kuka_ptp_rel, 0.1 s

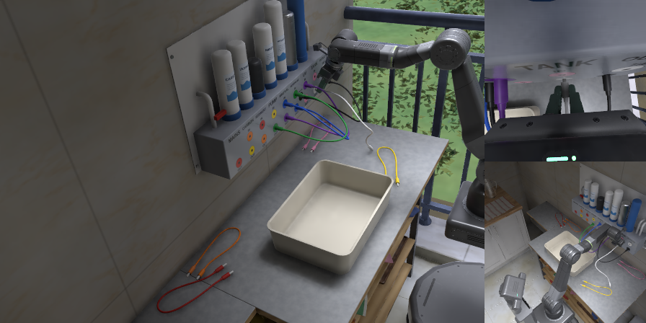R joints -2 33 55 -2 65 3, 716 -52 1131, 44 -1 -90, -3 -100 0, 12. Torso joints 403. Base. Camera -15 1428 1992, 51 -64 -58, -83 -54 -13

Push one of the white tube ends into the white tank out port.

PTP_REL {A1 0.08, A2 0.59, A3 -0.79, A4 0.16, A5 -0.17, A6 -0.12}
GRIP(0.5)
